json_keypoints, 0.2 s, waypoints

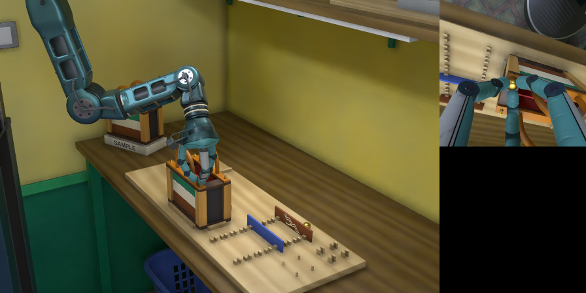R 431 -110 170, 1 1 -100, -20 98 0, 12, tips 0 -14 151, 13 7 153, -13 7 152. Base. Camera 332 -1420 813, 10 91 -39, 99 -12 -1
{"arm": {"points": [430.1, -110.7, 290.5, 433.9, -125.8, 170.4, 427.5, -94.1, 170.6], "thumb": [0.0, -13.7, 151.4], "index": [12.9, 7.4, 152.6], "middle": [-12.8, 7.4, 152.3]}, "base": [0.0, 0.0, 0.000]}

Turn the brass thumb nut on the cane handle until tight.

{"arm": {"points": [431.2, -110.1, 291.6, 429.2, -126.3, 171.6, 431.9, -93.8, 171.6], "thumb": [0.0, -15.8, 153.4], "index": [13.0, 7.5, 153.0], "middle": [-12.4, 7.7, 152.5]}}
